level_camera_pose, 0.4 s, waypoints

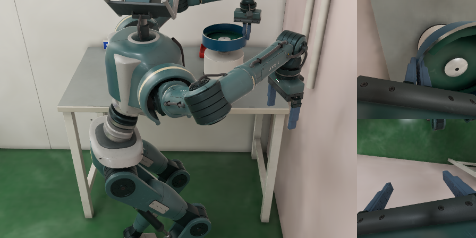R 275 661 972, 0 100 0, -29 0 96, 110. L 284 760 1715, 2 100 0, -96 2 29, 4. Base. Camera 977, -1 57 82, 100 2 0
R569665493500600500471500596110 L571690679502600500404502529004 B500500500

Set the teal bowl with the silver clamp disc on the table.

L552684680500600501404500529000
